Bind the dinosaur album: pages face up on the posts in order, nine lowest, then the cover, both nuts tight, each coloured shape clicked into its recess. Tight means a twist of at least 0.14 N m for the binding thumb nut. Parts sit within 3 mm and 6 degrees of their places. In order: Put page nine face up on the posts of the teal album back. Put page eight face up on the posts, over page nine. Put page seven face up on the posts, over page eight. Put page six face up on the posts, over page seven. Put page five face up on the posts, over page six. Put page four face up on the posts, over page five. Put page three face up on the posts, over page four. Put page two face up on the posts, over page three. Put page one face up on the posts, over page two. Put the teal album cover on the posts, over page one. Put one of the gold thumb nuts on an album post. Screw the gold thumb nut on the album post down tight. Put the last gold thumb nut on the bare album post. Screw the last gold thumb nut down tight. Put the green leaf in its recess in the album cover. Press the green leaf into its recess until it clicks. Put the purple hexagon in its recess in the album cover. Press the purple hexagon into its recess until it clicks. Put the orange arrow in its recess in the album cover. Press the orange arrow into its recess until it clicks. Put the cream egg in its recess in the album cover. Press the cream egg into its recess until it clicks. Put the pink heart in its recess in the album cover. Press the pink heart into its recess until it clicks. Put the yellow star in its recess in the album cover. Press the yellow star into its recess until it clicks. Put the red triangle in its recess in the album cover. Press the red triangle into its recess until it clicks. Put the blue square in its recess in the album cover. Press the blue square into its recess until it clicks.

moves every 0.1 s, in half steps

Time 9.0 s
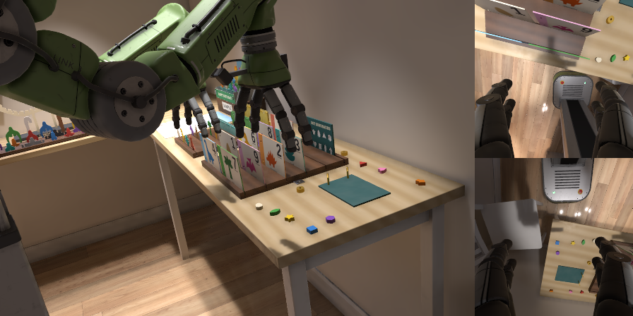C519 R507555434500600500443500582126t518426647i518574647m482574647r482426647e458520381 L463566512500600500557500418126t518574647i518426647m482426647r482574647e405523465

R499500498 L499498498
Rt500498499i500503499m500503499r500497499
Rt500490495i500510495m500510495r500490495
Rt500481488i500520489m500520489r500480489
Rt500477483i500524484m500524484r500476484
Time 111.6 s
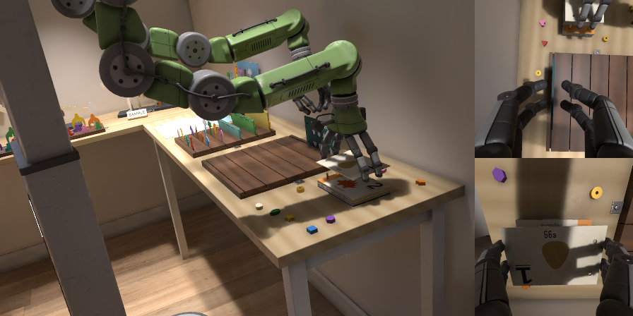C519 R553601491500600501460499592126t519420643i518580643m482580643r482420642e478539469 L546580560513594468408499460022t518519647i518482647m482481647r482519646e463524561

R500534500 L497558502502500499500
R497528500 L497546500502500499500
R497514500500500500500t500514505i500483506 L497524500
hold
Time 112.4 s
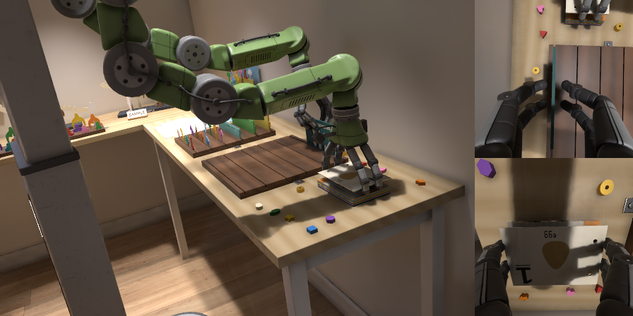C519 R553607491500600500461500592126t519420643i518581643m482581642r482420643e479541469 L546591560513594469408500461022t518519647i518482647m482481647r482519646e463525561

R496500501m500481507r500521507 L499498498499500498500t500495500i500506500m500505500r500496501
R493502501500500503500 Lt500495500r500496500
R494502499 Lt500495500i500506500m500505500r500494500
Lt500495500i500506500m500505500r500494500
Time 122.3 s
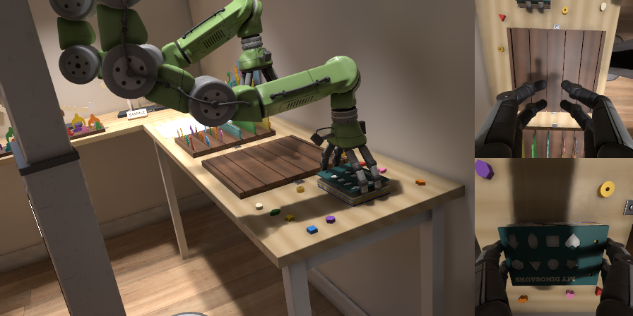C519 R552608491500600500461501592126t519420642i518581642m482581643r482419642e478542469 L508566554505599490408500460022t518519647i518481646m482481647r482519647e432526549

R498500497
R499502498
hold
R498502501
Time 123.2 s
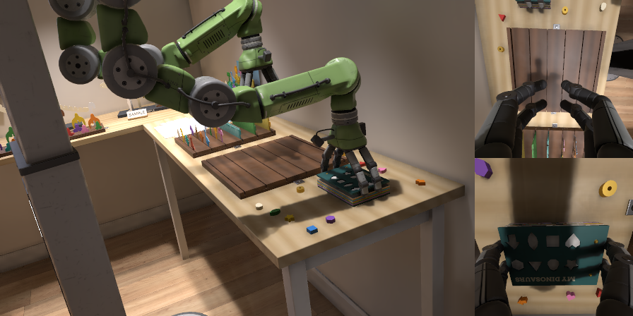C519 R552609491500600500461501592126t519420642i518581642m482581643r482419642e478542469 L508566554505599490408500460022t518519647i518481646m482481647r482519647e432526549

R500508500e503490500
R497506500
hold
R497498500
hold
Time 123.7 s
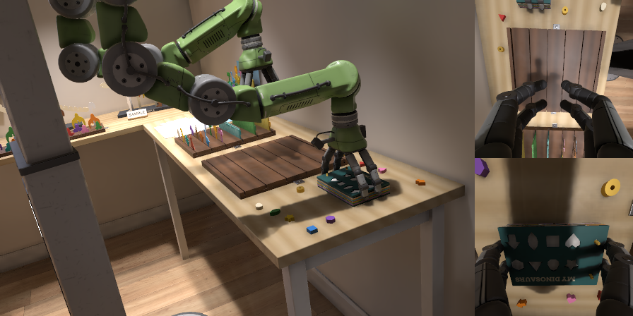C519 R552610491500600500461501592126t519420642i518581642m482581643r482419642e478541469 L508566554505599490408500460022t518519647i518481646m482481647r482519647e431525549

R499500498
hold
R498500501
hold
Rt500511504i500485505m500481506
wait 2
Lt500503501i500497501m500497501r500503501
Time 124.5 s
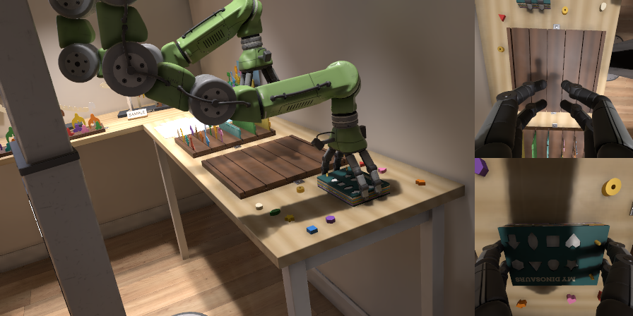C519 R552611491500600500461500592126t519420643i518581642m482581642r482419642e478541469 L508566554505599490408500460022t518519647i518481646m482481647r482519647e431525549

Lt500516504i500484504m500484504r500516504
Lt500534504i500465504m500465504r500536504
Lt500544501i500453500m500453500r500547500
Lt500538496i500459496m500459496r500541496
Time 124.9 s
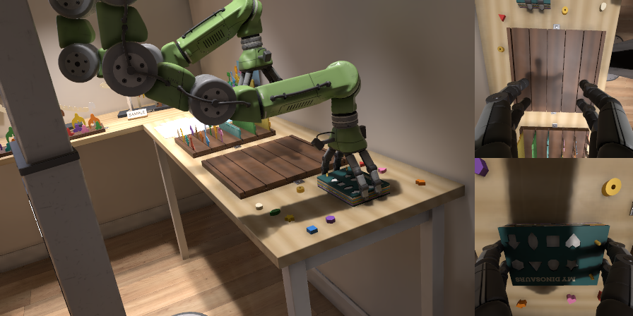C519 R552611491500600500461501592126t519420643i518581642m482581642r482420642e478541469 L508566554505599490408500460097t518557651i518444651m482444651r482557651e431525549

Lt500524495
Lt500512497
Lt500505499i500496499
hold
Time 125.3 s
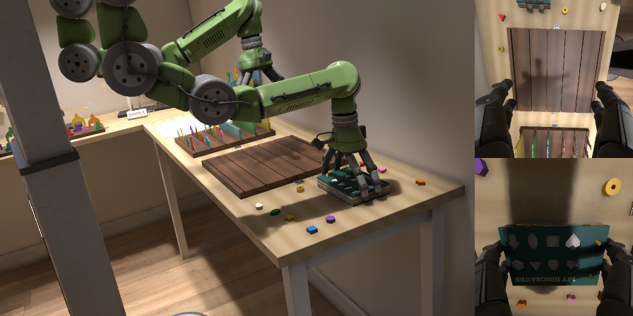C519 R552611491500600500461501592126t519420643i518581642m482581642r482420642e478541469 L508566554505599490408500460126t518574647i518426647m482427647r482573647e431525549

hold
Rt500505502i500493503m500491504r500510504 L487506500503522500500t500489500i500506500m500505500r500495500
R497496500t500501500i500500501m500500501r500500501 L476514502503546500500t500487500i500512500m500511500r500489500
Rt500499499i500501499m500501499r500499499 L463522504504570499500i500512500m500511500r500489500
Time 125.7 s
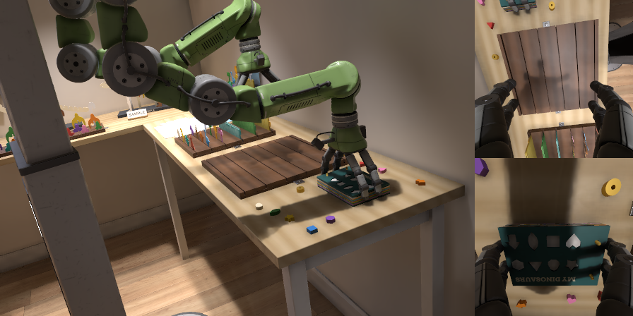C519 R552610491500600500461501592126t519420642i518583641m482583642r482418642e478541469 L505568554502600491402501482113t518563647i518434647m482434647r482566647e430527549

R497498500t500498499i500501499m500501499r500499499 L454528506506590501500t500493499i500511499m500511499r500489499e469516497
Rt500498498i500501498m500501498r500499498 L449530507507598499500t500494500i500511500m500511500r500489500e465512495
R498492501t500497498i500502498m500502498r500498498 L448532506506602498500t500495500i500511500m500511500r500489500e459516494
R497470500t500490493i500510493m500510493r500490493 L448532506506602498500t500495500i500512500m500512500r500488500
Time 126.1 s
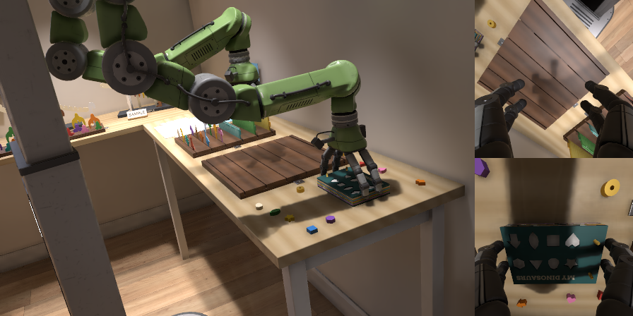C519 R552609491500600500461501592126t519417640i518584639m482584640r482416640e478541469 L494575556499600496415501553093t518556647i518447647m482447647r482553647e422531548

R495446504t500489493i500511494r500489493 L448532506505602496500t500494500i500512498m500511499r500489499
R484432525500494500500i500508495m500509495 L448532506505602496500t500493499i500512493m500511494r500489494
R470432555500488500500 L447532507505602496500t500492500i500513488m500512489r500488489
R457456583500482500500i500501499m500502499 L447532507502602496500t500491498i500512486m500513485r500487485
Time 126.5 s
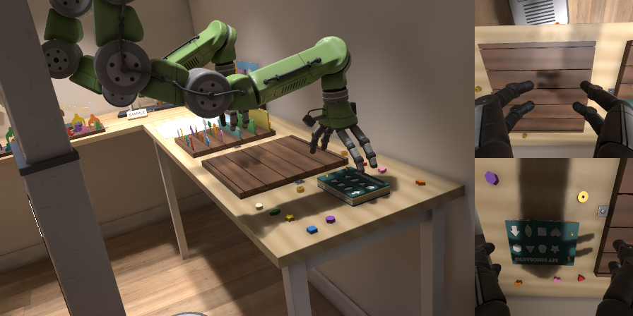C519 R548596499501600500456501590126t519406633i518593634m482594634r482406634e476538470 L483581557501600499474501597068t518548646i518464638m482463639r482537639e411539546

R446484602500476500500 L447534507501602494500t500491495i500511490m500511489r500489489
R441498611501474502500 L448534508501604494500t500491492i500510495m500511494r500489494
R441500611501476502500 L448532508501604494500t500491488i500508498m500509498r500491498
R441500611501476502500 L448532506499602496500t500489488m500506499r500494499
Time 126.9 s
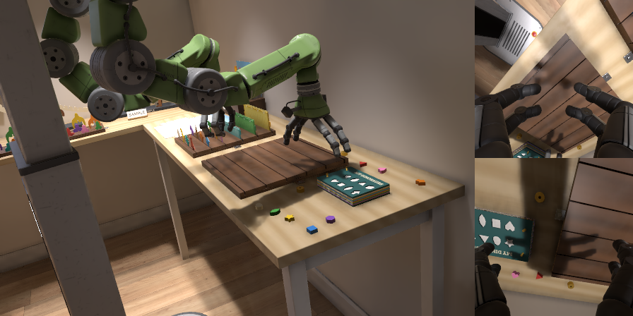C519 R536595522501600500440501580126t519406633i518593634m482594634r482406634e473538476 L472589559504600498548500588044t518535636i518475631m482475631r482525631e399548545

R441500611501476502500 L448534506498602497500t500490492m500504500r500496500
R441500609501474502500 L449534507498600497500t500492497
R442500610500474500500 L454534506498590497500t500494499i500501500m500501500r500499500
R442500607500476500500 L470538504498558497500t500495500
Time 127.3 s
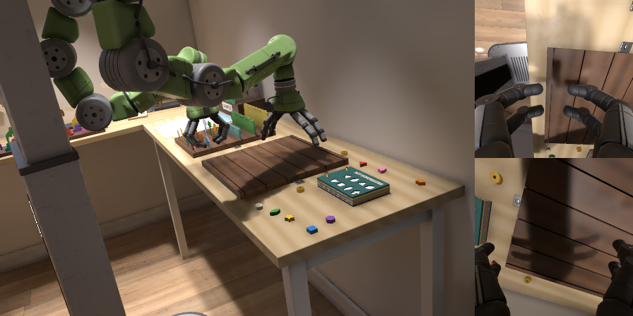C519 R523596546501600499426502567126t519406633i518593634m482594634r482406634e472536487 L462596560503600493592500538032t518525631i518477630m482477631r482523631e390552542

R445500601503478500500 L487538500499526498500
R462514571503484500500 L496526498500508500500t500498500
R480526536503492500500 L499508498
R493520511
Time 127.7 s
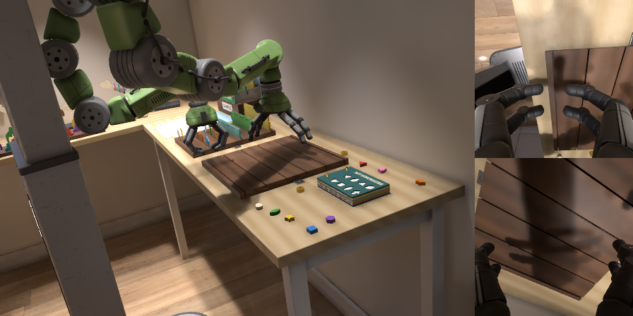C519 R516599559501600499420501560126t519406633i518593634m482594634r482406634e472535496 L462601560503600492595500532029t518523631i518477630m482478631r482522631e388554541

hold
hold
hold
hold
hold
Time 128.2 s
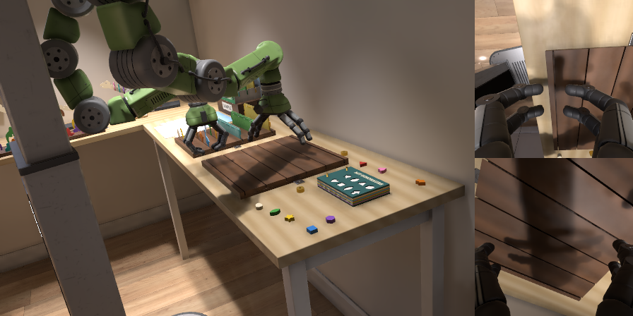C519 R516600559501600500420501560126t519406633i518593634m482594634r482406634e472536496 L461601560503600492595500532029t518523631i518477630m482478631r482522631e388554541

R502498499 L500500497
L502500496
R500500497
hold
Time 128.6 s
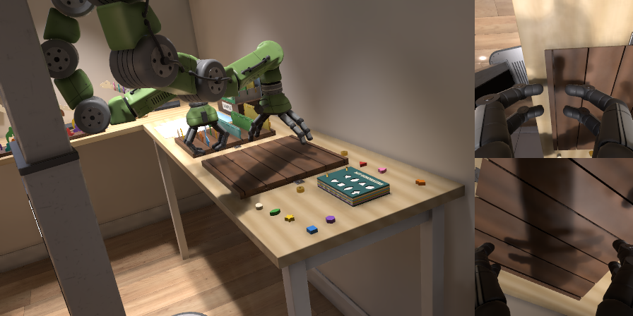C519 R516600559501600500420501560126t519406633i518593634m482594634r482406634e472536496 L462601560503600492595500532029t518523631i518477630m482478631r482522631e388554541

hold
hold
B501500498
B502500491
B504501480
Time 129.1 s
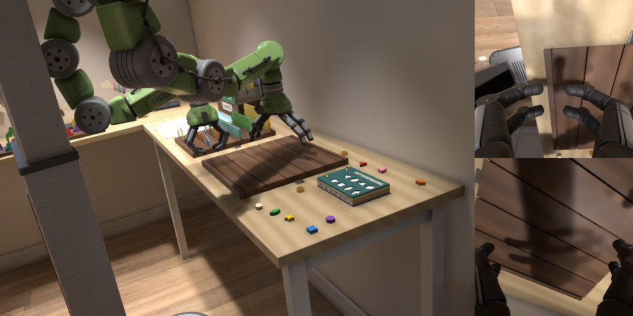C519 R517600558501600500420501561126t519406633i518593634m482594634r482406634e473536495 L463601559503600492595499531029t518523631i518477630m482478631r482522631e389554542

B506501468
B509501458
B511500450
B513500442
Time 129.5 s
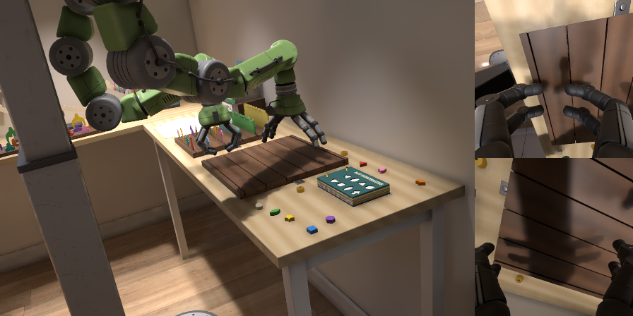C519 R527600547501600500428501570126t519406633i518593634m482594634r482406634e476536489 L473601554502600492598499520029t518523631i518477630m482478631r482522631e398554545

B514501435
B515501429
B516501424
B517501421
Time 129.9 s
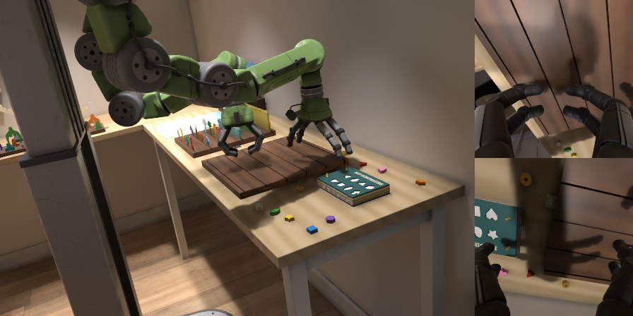C519 R542600524501600500444501583126t519406633i518593634m482594634r482406634e479536478 L490601542500600491600500499029t518523631i518477630m482478631r482522631e415554549

R499498498 B517501420
B517500420
B516500422
B516501424
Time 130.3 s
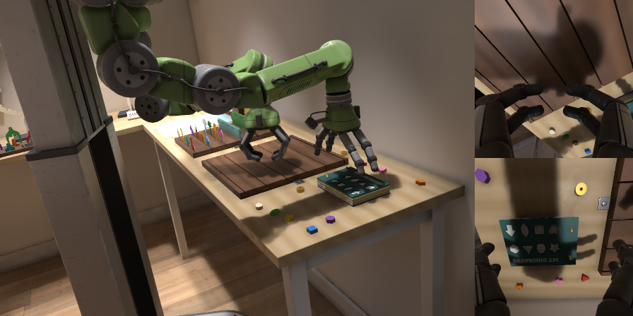C519 R552600494500600500465501594126t519406633i518593634m482594634r482406634e480536465 L506601524498600492597500475029t518523631i518477630m482478631r482522631e434554549

B515501428
B514501434
B512500442
B511501449
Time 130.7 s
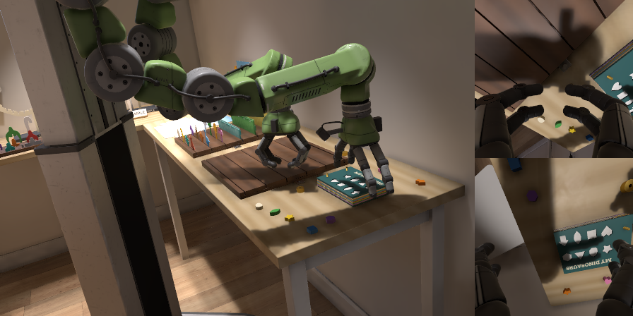C519 R554600468500600500485500599126t519406633i518593634m482594634r482406634e478536453 L516601506497600492590500456029t518523631i518477630m482478631r482522631e450554545

B509501458
B507501468
B504500479
B502500490
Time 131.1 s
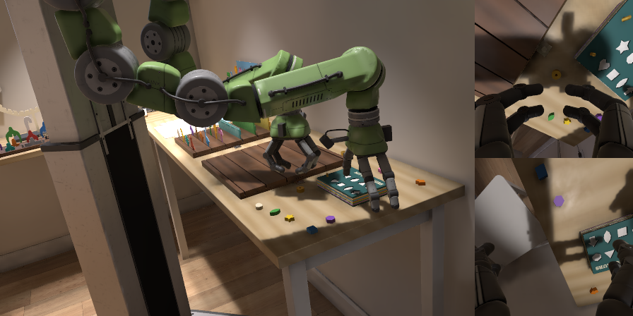C519 R554600455500600500495500600126t519406633i518593634m482594634r482406634e476536448 L519601497496600493585500447029t518523631i518477630m482478631r482522631e458554542

hold
hold
hold
hold
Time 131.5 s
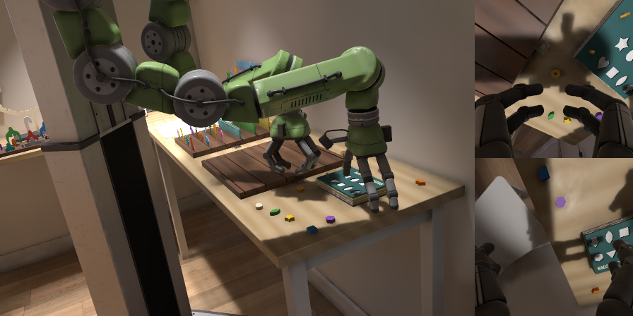C519 R553600454500600499495501600126t519406633i518593634m482594634r482406634e476536448 L519601497496600493585499447029t518523631i518477630m482478631r482522631e458554542

L502520499t500499500i500501500m500501500r500499500
L504540499t500499499i500502499m500503499r500497499
L503544500502502499500t500496499i500506498m500506498r500494498
L500536500t500499500i500501500m500501500r500499500
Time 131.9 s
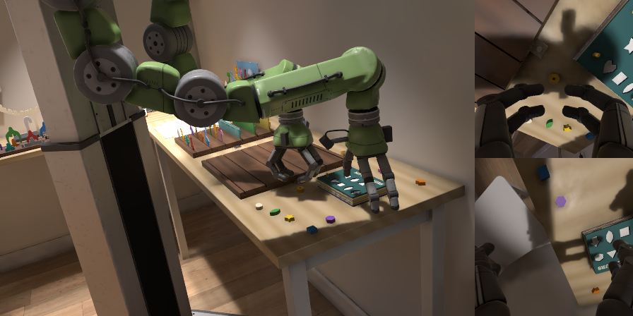C519 R554600454500600499495501600126t519406633i518593634m482594634r482406634e476536448 L520607496496600493585500447026t518521630i518479630m482480630r482520630e458555542

L497522500500500500500t500500501i500499501m500498501r500501501
L497508500m500497501r500503501
hold
hold
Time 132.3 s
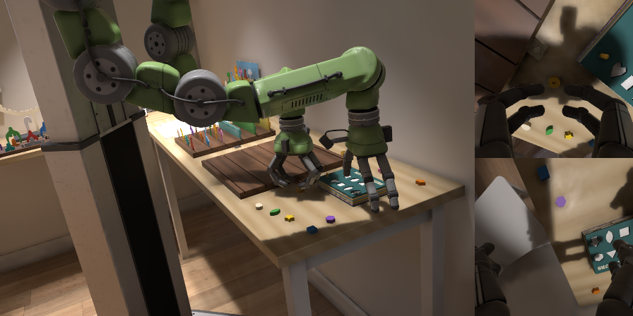C519 R553600454500600499495501600126t519406633i518593634m482594634r482406634e476536448 L520611496496600493585500447027t518521631i518479630m482479631r482521631e458556542

hold
L498512501
L498526501
L498528501
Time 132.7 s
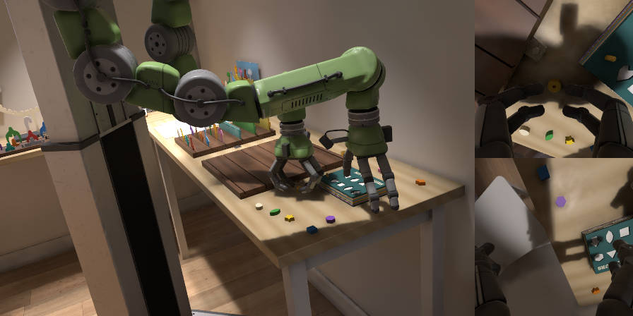C519 R553600454500600499495501600126t519406633i518593634m482594634r482406634e476536448 L520613496495600493585500447027t518521631i518479630m482479631r482521631e458556542

L497524500
hold
L497504500
hold
Lt500501501
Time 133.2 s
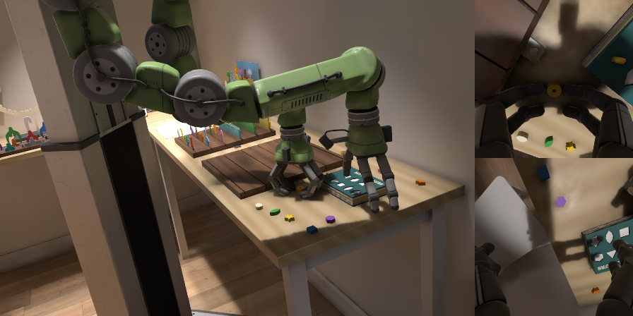C519 R553600454500600499495501600126t519406633i518593634m482594634r482406634e476536448 L520616496496600493585500447026t518521630i518479630m482479631r482521631e458556542

L498502501500500500500t500497501i500502501m500503500r500497500
L497494500t500495501i500504501m500505500r500495500
L497488500
Lt500497500i500505500m500505500r500495500
L498494501t500497500i500505500m500505500r500495500
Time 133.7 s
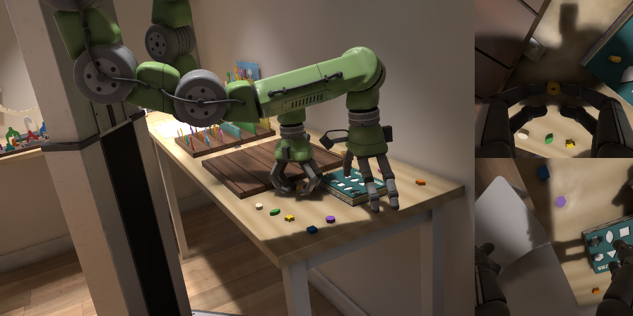C519 R554600454500600499495501600126t519406633i518593634m482594634r482406634e476536448 L520615496496600493585500447019t518516631i518482631m482483631r482517631e458556542

Li500505500m500505500r500495500
Lt500502499i500500499m500505500r500495500
Li500499499m500505500r500495500
Lm500505500r500495500
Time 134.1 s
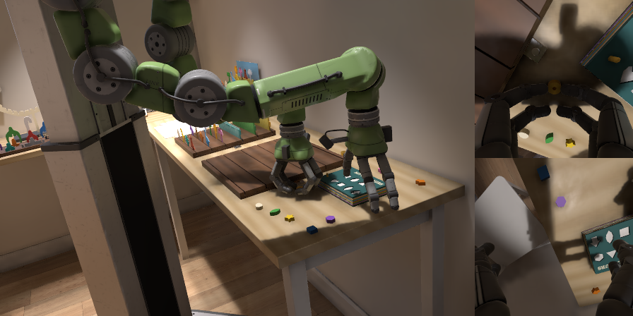C519 R553600454500600499495501600126t519406633i518593634m482594634r482406634e476536448 L520615497496600493585500447017t518517631i518484631m482489631r482511631e458556542

Lm500505500r500495500
R499500498 Lm500505500r500495500
R499502498 L497496500t500497500i500503499m500502499r500498499
R499504498 Lt500493498i500508497m500506496r500494496
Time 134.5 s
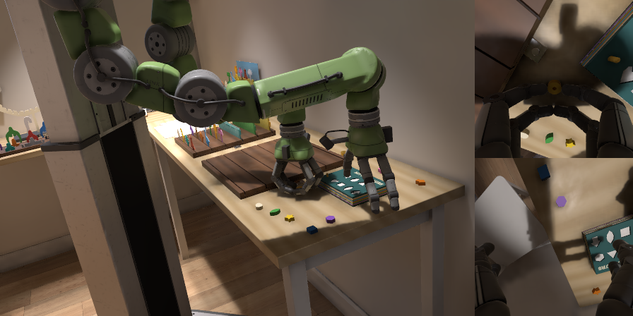C519 R554600454500600499495501600126t519406633i518593634m482594634r482406634e476536448 L520615497496600493585500447018t518517630i518483630m482493631r482507631e458556542

R499504498 L499496498t500494500i500505500m500503499r500497499
R500504500 L499494498t500499500i500499501m500501500r500499500
R500504500501500502500 L497488500t500496499i500505498m500505498r500495498
R499506498 L498468501t500494496i500510494m500509494r500490494
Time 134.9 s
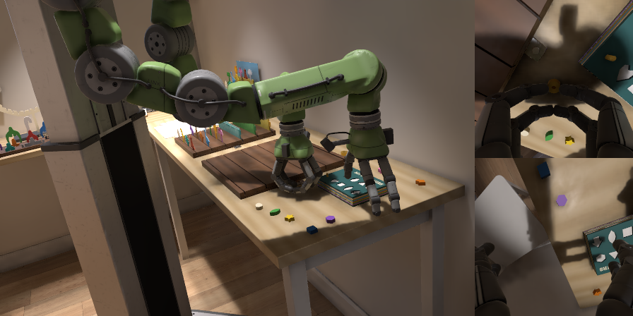C519 R554601454500600500495500600126t519406633i518593634m482594634r482406634e477536448 L520613496496600493585500447014t518514631i518485631m482493631r482507631e458556542

R499510498 L498444501500496500500t500492495i500513492m500512492r500488492
R497512500 L501428502500476500500
R497512500 L507428502500452500500t500491495i500514492m500513492r500487492
R497512500 L514454504500424500500
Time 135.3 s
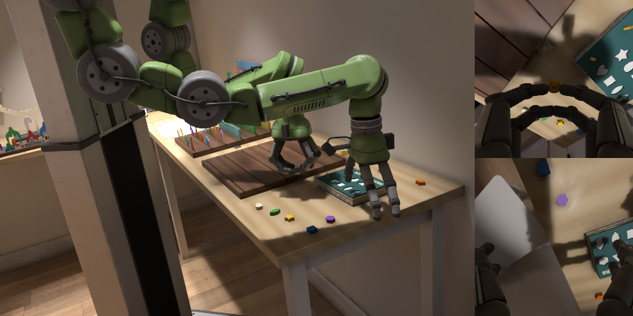C519 R554604454499600500495500600126t519406633i518593634m482594634r482406634e477537448 L521599497498600492593499463013t518514631i518485631m482494630r482506630e458553542

R497512500 L516484508501404502500
R498510501 L516498508501394502500
R500510500 L518500506500392500500
R497510500 L518500506500390500500
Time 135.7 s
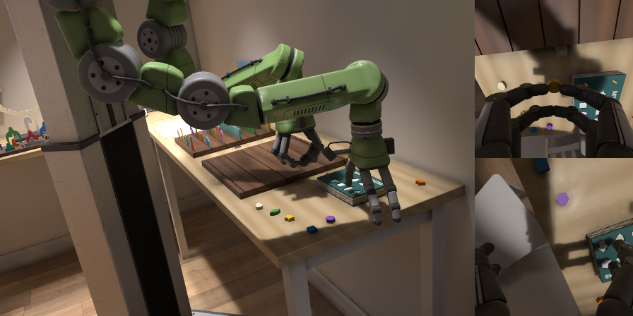C519 R554606454499600500495500600126t519406633i518593634m482594634r482406634e478537448 L525598498503600493593500536013t518514631i518485630m482494630r482506630e458551542

R497508500 L518498506500390500500
R499506498 L518498506499392498500e509498495
R499508498 L517498505500392497500e511500494
R497508500 L518500506502392499500
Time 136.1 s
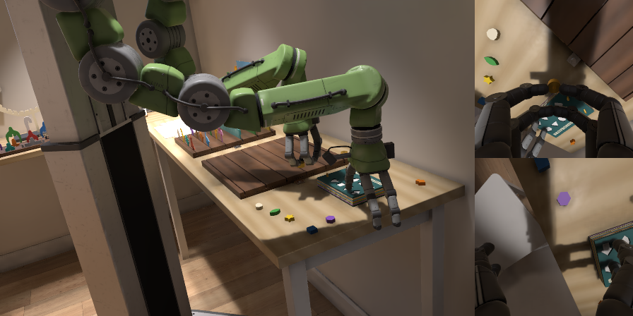C519 R554609454499600500495500600126t519406633i518593634m482594634r482406634e478538448 L529598500508600497538500592013t518514631i518485630m482494630r482506630e460550541

R498506501 L519498505500392500500
R498506501 L519500505499392498500
R500504500 L518498506499392498500
R497506500 L518498506499392498500
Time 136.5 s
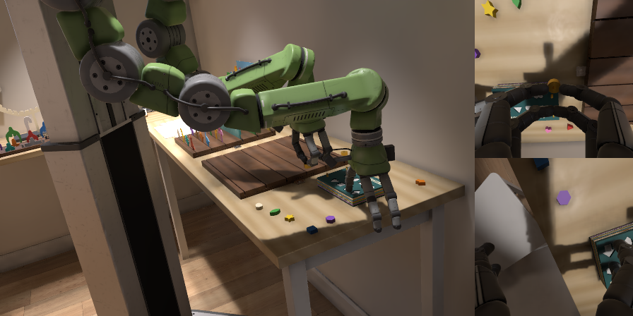C519 R554610454500600500495500600126t519406633i518593634m482594633r482406634e478538448 L534598501508600503460500592013t518514631i518485630m482494630r482506630e464548538

R497508500 L519498505500392500500
R497510500i500501500 L521498507500392500500
R496512498 L521498507499390498500e529488485
R496516498497500500500i500501500 L521500507499392498500e527492486
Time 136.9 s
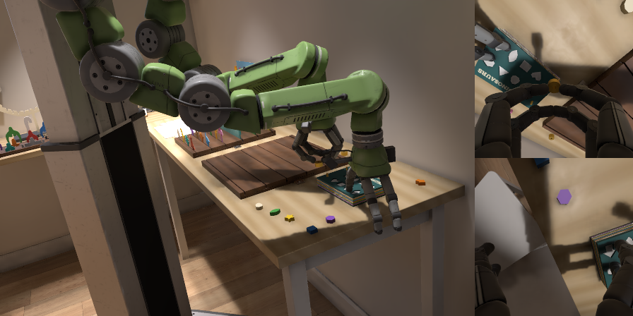C519 R554610454500600502495498600126t519406633i518595633m482595633r482406634e478538447 L538598503503600508406500534013t518514631i518485630m482494630r482506630e469544535

R496518501 L521498507499392498500
R494518502m500498501 L520498509500392500500
R494520502i500498501m500497502 L520498509500392500500
L522498508499392498500
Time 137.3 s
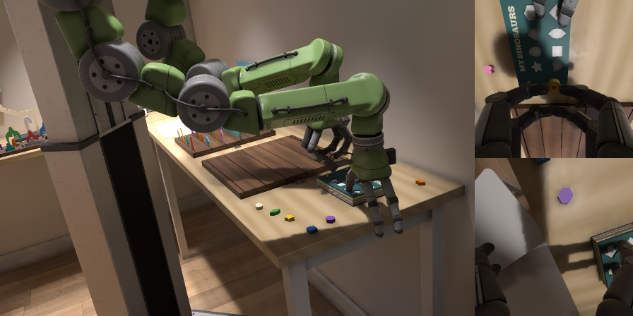C519 R555611454501600504494496600126t519406633i518596632m482596632r482406634e478538447 L542597504496600507410500456013t518514631i518485630m482494630r482506630e475540533

Ri500497502m500496502 L522500508499392498500
L520500509500392500500
Ri500497502m500496502 L520498509500392500500e519488498
Rm500496502 L519498508499394498500e514494499
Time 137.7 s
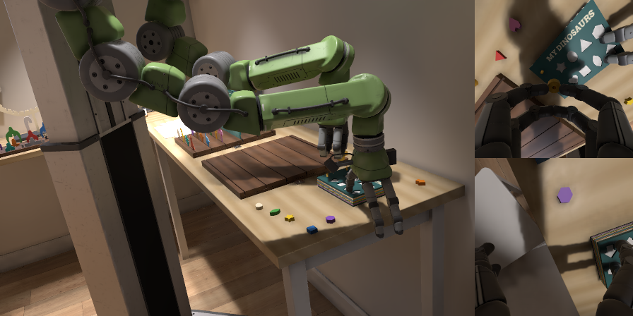C519 R555611454501600505494495600126t519406633i518596633m482595633r482406634e478538446 L547598506492600503469500405013t518514631i518485630m482494630r482506630e480537532

Ri500497502 L519500508499400498500
Ri500497502m500496502 L513510507500426500500
L508518504502456499500
Ri500496502 L504516502502480499500
